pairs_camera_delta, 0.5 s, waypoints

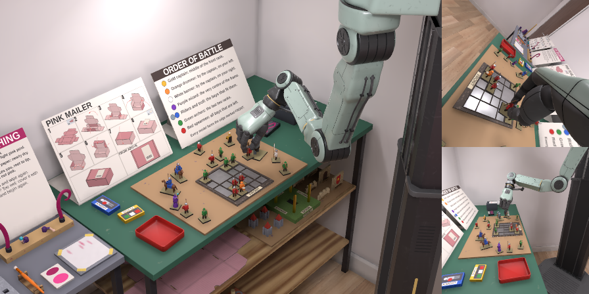R 94 2 2272, -17 73 66, -83 25 -49, 1, tips 20 42 148, 21 70 150, 8 54 76, -13 52 68. Base. Camera 1370, -1 -83 -55

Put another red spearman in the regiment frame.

position x=-2 y=+69 z=-18 rotation rx=-0.9 ry=-6.5 rz=-4.3 grip=-1 thumb thumb_x=+1 thumb_y=+9 thumb_z=-3 index index_x=+1 index_y=-9 index_z=-3 middle middle_x=+0 middle_y=-1 middle_z=+0 ring ring_x=+0 ring_y=-1 ring_z=+0 | base forward=+0 left=+0 turn_left=+0.0
